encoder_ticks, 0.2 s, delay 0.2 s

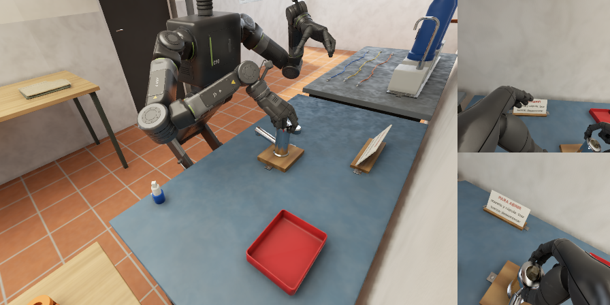R joints 53 47 -52 124 44 -80 68, 453 -130 138, 0 28 -96, 100 1 0, 41, tips 14 20 124, 24 75 126, 6 75 125, -10 41 61, -21 40 55. L joints 43 32 -8 138 52 -95 76, 422 126 321, 21 -71 -67, -98 -18 -11, 96, tips 15 12 123, 21 -106 124, 4 -106 125, -13 -107 122, -28 -104 102. Torso joints 289. Base. Camera 762 -755 546, -54 59 -60, 77 64 -7
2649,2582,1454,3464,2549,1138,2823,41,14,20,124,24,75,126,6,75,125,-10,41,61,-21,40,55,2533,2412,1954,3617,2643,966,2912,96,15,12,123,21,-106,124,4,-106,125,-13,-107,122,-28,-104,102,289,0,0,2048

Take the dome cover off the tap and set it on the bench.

2659,2581,1460,3465,2558,1128,2823,25,22,71,99,21,46,117,5,46,113,-10,41,58,-21,41,53,2532,2411,1954,3617,2643,966,2912,96,15,12,123,21,-106,124,4,-106,125,-13,-107,122,-28,-104,102,289,0,0,2048
